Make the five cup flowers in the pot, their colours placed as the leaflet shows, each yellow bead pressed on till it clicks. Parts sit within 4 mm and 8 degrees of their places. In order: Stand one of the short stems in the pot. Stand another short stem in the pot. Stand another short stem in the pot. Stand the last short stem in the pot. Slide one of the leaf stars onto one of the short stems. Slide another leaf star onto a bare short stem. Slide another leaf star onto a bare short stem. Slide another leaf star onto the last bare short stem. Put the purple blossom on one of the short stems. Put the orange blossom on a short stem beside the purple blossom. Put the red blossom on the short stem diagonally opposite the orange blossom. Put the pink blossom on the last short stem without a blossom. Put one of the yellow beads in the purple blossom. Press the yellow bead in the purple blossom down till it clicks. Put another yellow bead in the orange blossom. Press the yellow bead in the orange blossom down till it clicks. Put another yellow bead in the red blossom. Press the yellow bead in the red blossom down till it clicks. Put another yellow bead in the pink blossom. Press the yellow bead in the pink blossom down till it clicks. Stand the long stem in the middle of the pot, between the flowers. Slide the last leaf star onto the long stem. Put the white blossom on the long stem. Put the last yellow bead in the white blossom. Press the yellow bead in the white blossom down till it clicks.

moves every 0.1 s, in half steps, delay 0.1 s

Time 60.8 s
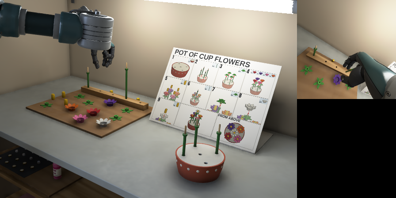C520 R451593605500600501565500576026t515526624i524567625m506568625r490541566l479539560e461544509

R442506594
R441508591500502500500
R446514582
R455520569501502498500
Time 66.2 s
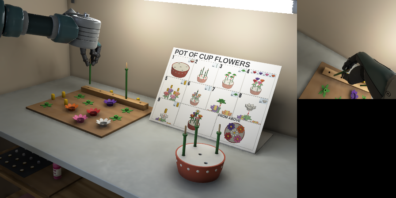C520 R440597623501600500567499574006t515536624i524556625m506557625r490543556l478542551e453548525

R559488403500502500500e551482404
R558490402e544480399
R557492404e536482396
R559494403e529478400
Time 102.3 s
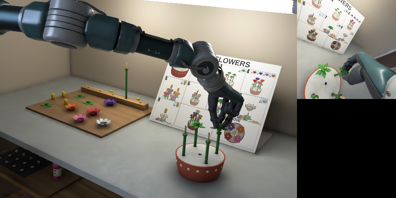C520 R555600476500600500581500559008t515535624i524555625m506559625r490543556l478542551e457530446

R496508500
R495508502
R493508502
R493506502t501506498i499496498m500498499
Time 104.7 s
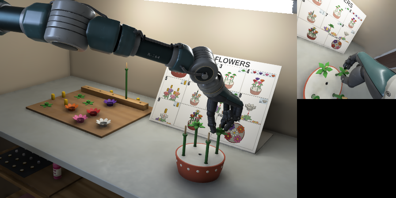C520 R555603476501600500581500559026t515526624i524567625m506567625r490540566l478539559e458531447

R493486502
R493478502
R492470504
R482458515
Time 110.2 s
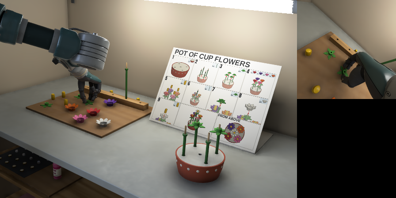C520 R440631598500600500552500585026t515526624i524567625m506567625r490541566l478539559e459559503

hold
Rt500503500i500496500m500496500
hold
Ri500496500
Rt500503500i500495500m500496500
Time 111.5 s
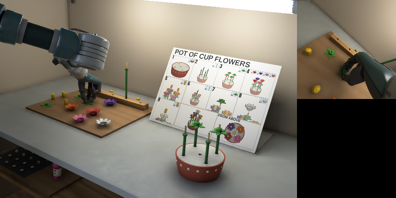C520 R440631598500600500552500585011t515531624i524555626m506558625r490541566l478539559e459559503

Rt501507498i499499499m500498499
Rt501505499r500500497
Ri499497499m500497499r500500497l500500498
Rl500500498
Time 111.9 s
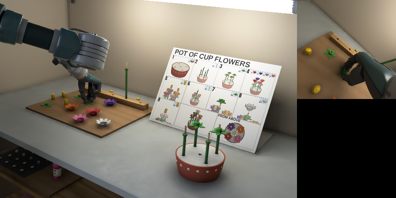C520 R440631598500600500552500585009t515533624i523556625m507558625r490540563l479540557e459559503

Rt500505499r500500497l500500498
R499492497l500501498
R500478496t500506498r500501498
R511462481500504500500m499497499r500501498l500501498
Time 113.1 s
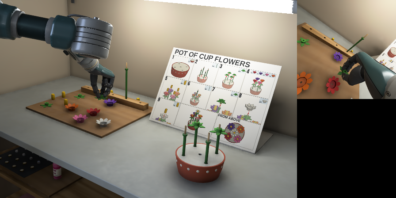C520 R461615569500600500571500571007t515534624i524555625m506557625r490543557l478542551e465540472

R561472410500530500500
R561470410500532500500
R561472410500532500500
R560472411500532500500
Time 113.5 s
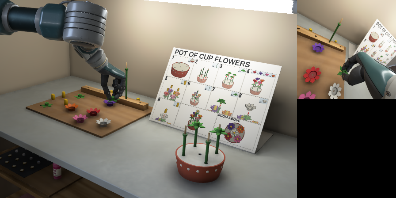C520 R474609551500600500585500553007t515534624i524555626m506557625r489543556l478542551e462529458

R561472410499532497500e475460440
R561470410499534497500
R563470410500534500500
R561474410500532500500
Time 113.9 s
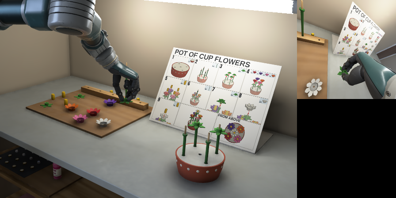C520 R488603532501600500595499532007t515534624i524555626m506557625r489543556l478542551e456520446

R561472410500532500500
R561472410498532499500
R562470412498532499500
R562472412498530499500
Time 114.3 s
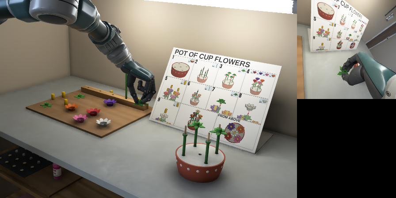C520 R501598513501600500600499509007t515534624i524555626m506557625r489543556l478542551e450514438

R562472412501528498500
R561472410501526498500e479486477
R561472410498526499500e484494481
R560474411498524499500
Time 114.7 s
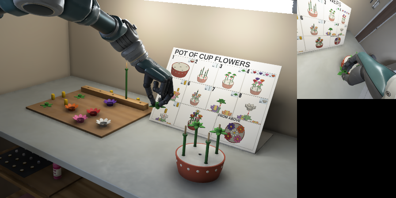C520 R513593497501600500600499491007t515534624i524555626m506557625r489543556l478542551e446511433

R562478414500522500500
R555486420501518498500
R546498434501514498500
R533506452498508499500
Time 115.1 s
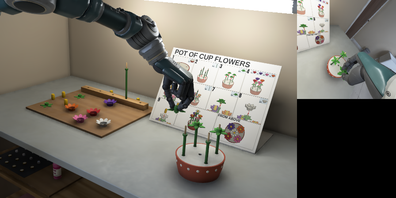C520 R527589477501600500597499475007t515534624i524555626m506557625r489543556l478542551e444509431

R518514475498504499500
R505514491
hold
hold
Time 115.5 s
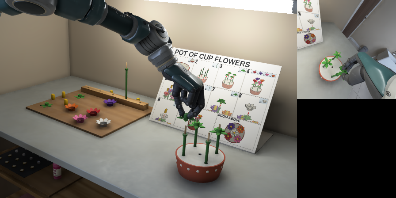C520 R531591472501600499596499472007t515534624i524555626m506557625r489543556l478542551e445510431

hold
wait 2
R499500504
hold
hold
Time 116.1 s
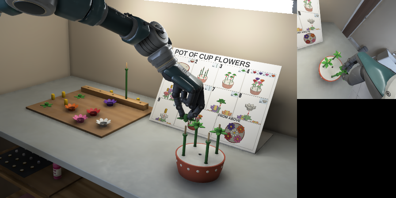C520 R531592472501600499596499472007t515534624i524555626m506557625r489543556l478542551e445510431

hold
hold
R496502500501504498500i498495498
R496506500501506498500
R496510500501508496500
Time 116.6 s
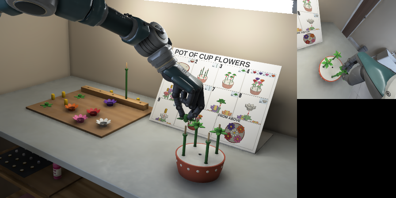C520 R531592472502600500595498470007t515534624i523555625m506557625r489543556l478542551e445510431

R496510500500510494500
R495510502500510494500
R496510500500508496500
R498510499
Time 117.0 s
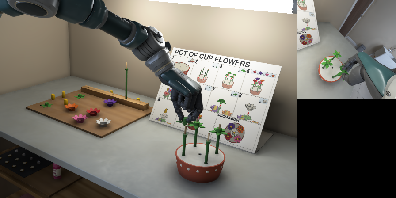C520 R530595472506600500593495464007t515534624i523555625m506557625r489543556l478542551e446511432

R498510499
R497510501
R497510501
R497510501
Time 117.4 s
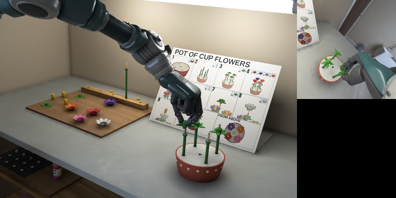C520 R530597472506600500593494463007t515534624i523555625m506557625r489543556l478542551e446512433

R497510501
R497510501
R497510501
R497510501
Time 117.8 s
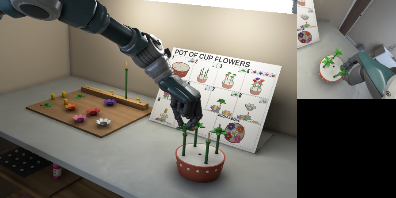C520 R531599472506600499593494463007t515534624i523555625m506557625r489543556l478542551e447512433

R497510501
R497510501
R497510501
R497508501
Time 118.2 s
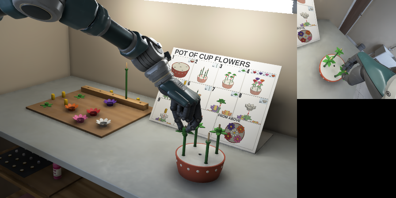C520 R530602472506600499593494463007t515534624i523555625m506557625r489543556l478542551e448513434

R497508501t501505499i500497499m500498499
Rt500502500i500499500m500499500
Rt500499500i500501500m500501500
Rt500499500i499501500m500502500
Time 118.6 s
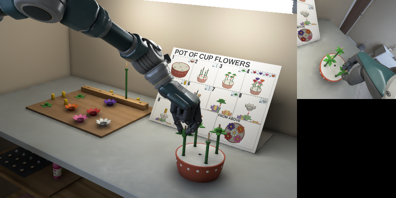C520 R530603472506600499593494463009t515533624i524556626m506557625r489543556l478542551e448513435

Rt500498500i499502500m500502500
Rt500498500i500502500m500503500
Rt500494500i500508500m500507500r500499501l500499501
Rt500493500i500510500m500508500r500499502l500500503
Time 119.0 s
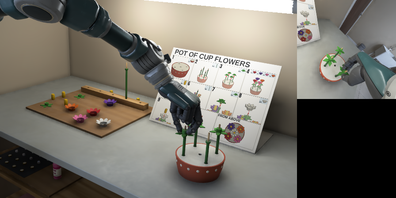C520 R530603472506600499593494463015t515530624i523559626m506561625r489543556l478542551e448513435

Rt500495500i500508500r500498506l500499504
Rt500499500r500499504l501498506
Rr501497504
Rr501498503l501500502
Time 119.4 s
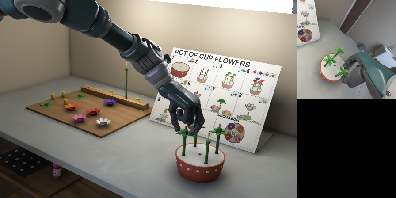C520 R530603472506600499593494463026t515526624i523567626m506567625r490540561l478540557e448513435

Rr500499503l501500502
Rr500500502
hold
Rr500501501l500499501
R498494499r500501501
R497486501r500501501
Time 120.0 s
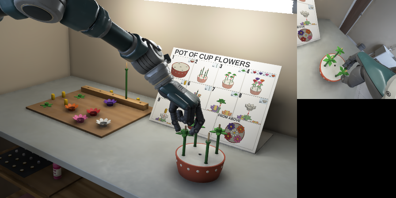C520 R530603472506600499593494463026t515526624i523567626m506567625r490540565l479539559e448513434

R497478501
R494472504r500500501
R486460514500498500500
R476452531
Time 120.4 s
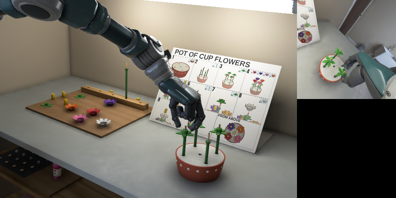C520 R530598473506600499593494463026t515526624i523567626m506567625r490540566l479539560e446511433

R457462559500494500500
R442482581500492500500
R434500591500490500500e516516514
R433510595499488502500
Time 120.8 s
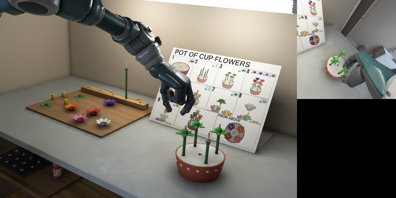C520 R521592485506600500594494467026t515526624i523567626m506567625r490540566l479539560e447511433

R433514595499486502500
R432516592499486502500
R431516594499484502500
R431518594499484502500
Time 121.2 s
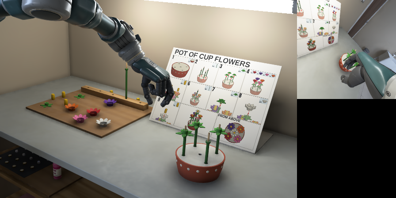C520 R507595505505600500597495477026t515526624i523567626m506567625r490540566l479539560e452515440

R432518592499484502500
R432518592499484502500
R432518592499482502500
R432518592500482500500
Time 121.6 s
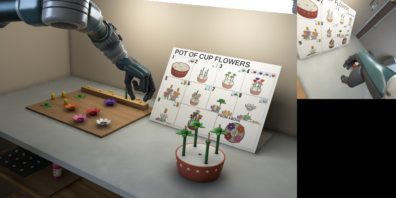C520 R495598522504600500599496487026t515526624i523567626m506567625r490540566l479539560e457521447

R432516592502482501500
R432516592501482503500
R432518592499482502500
R432518592499482502500
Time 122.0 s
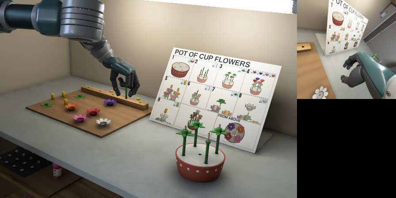C520 R479602544503600500600497502026t515526624i523567626m506567625r490540566l479539560e464534465

R432516592499482502500
R433516590499482502500
R433516590500482500500e499544585
R433516590502482501500e493536589
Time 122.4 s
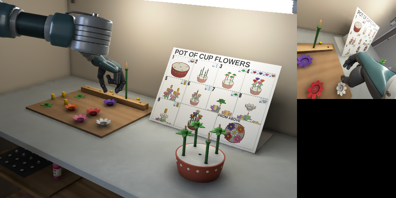C520 R466606563502600500599498515026t515526624i523567626m506567625r490540566l479539560e465545483

R433516590502482501500
R433518590499484502500
R433518590499484502500
R432518592500484500500
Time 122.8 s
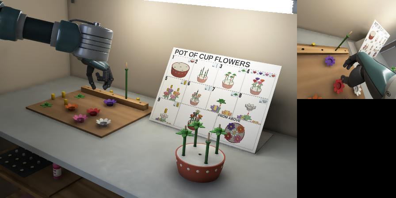C520 R452610582501600499596499526026t515526624i523567626m506567625r490540566l479539560e461553503

R433518590502486501500
R433518590502488501500
R433522588502488501500e452524584
R435524585500490500500e449518579
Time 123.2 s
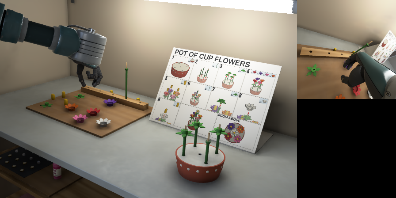C520 R440614599500600500594500535026t515526624i523567626m506567625r490540566l479539560e455558516

R446528572500492500500e452516566
R456532554502494501500
R474528531
R487522512
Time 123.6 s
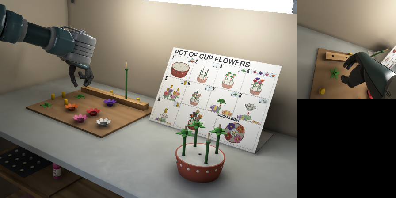C520 R429620615500600499591500541026t515526624i523567626m506567625r490540566l479539560e445562531

R496512500
R498504499500500500500
hold
hold
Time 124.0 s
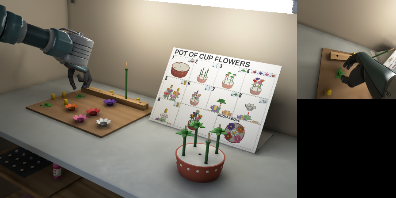C520 R427623617500600500591500541026t515526624i523567626m506567625r490540566l479539560e443564532

hold
hold
R497498497
R498498495
hold
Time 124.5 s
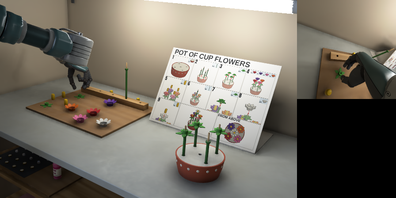C520 R427623617500600500591500541026t515526624i523567626m506567625r490540566l479539560e443564532

hold
hold
R498510499
R498522499
R498532499
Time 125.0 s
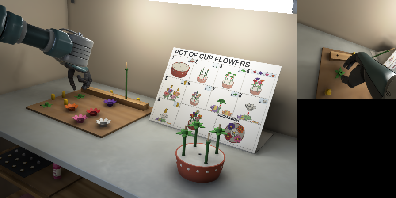C520 R427625616500600500591500541026t515526624i523567626m506567625r490540566l479539560e442565532

R498532499
R498526499
R498516499
R499506497
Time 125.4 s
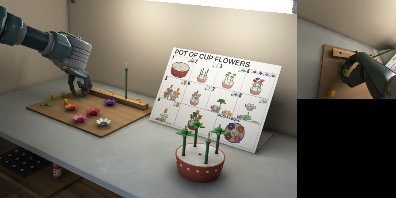C520 R427631617500600500591500541026t515526624i523567626m506567625r490540566l479539560e441567532

hold
hold
Rt500502500i501496500m500497500
Rt500504500i501494500m500495500
Ri500494500
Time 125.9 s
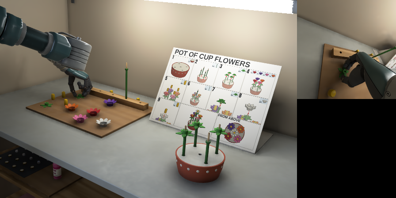C520 R428631616500600500591500541022t515528624i524564626m506565625r490540566l479539560e441567532

Rt500504500i500494500m500495500
Rt500504500i500494500m500495500
Ri500494499m500495500
Rt500504500i500493499m500495500
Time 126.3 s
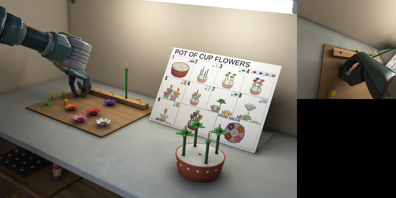C520 R428631616500600500591500541011t515532624i524557626m506559625r490540566l479539560e441567532

Rt500499500i500498500m500495500
Rt501502500i499499500m500499500
Rt501507498i499498499m500498498r500500498l500501499
Ri499498499m500500499r500500497l501500497
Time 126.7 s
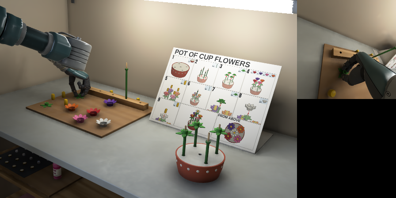C520 R428631616500600500591500541009t515532625i524555626m506557626r490540566l478539560e441567532

Rt500508498i499496499m500497499
Rr500500497l501500497
Rr500500497l500500497
Rm500496498
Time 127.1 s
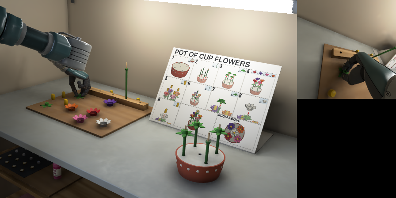C520 R428631616500600500591500541008t515533624i524555626m506557626r490540562l479539556e441567532

R496498499
R499486497r500501498l500501499
R503470491
R523456468500504500500e533476474
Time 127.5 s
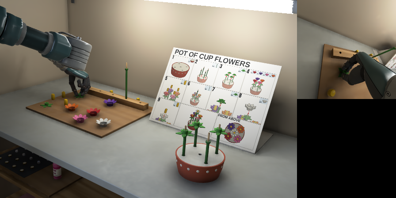C520 R428628616500600500591500541008t515533624i524555626m506557625r491540560l479540554e442566531

R540454442500508500500m500497499r499501499l500501499e550468452
R557458421500510500500
R562466412500512500500t500508498
R565472411498514499500t500509498i499495498m500496498r500501499l500501499
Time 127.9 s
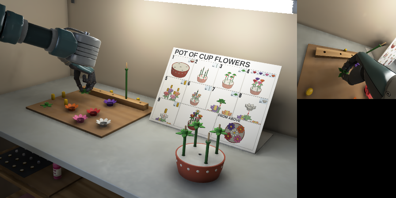C520 R439620601500600500594500535008t515533624i524555626m506557626r490541559l478541553e453560518

R562474412498516499500r500501498l500501498
R563474410500518500500
R566476409500518500500i499496498
R567476410498520499500t500507498i500497499m500497499
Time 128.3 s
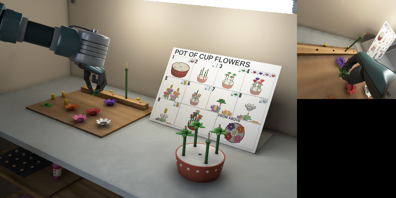C520 R453615583500600500597500523007t515533625i524554625m506557625r490542557l478542551e461555501

R565476411498520499500l501499501e524456419
R565476411500520500500r500500501
R565476411500522500500t500506498
R566476409498524499500
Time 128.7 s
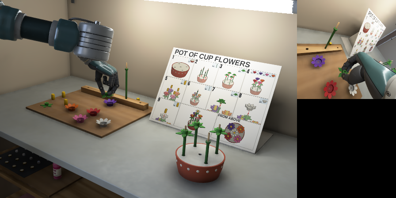C520 R467610564500600500600500508008t515533624i524555626m506557626r490542558l479541552e465546483

R565476411498524499500
R565478411500522500500
R563476410500522500500
R564476408500524500500
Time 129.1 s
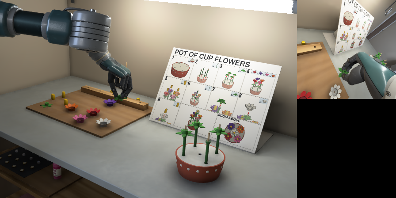C520 R481606546500600500600500491008t515533624i524554626m506557626r490542558l479541552e464536467

R566476409498524499500
R566476409498524499500
R565476411500524500500
R566476409500524500500
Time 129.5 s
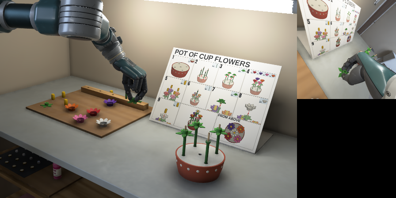C520 R496601527500600500597500474008t515533624i524554626m506557626r490542558l479541552e461526455

R566476409498522499500
R566476409498522499500e479474458
R565476411500522500500
R565476411500522500500
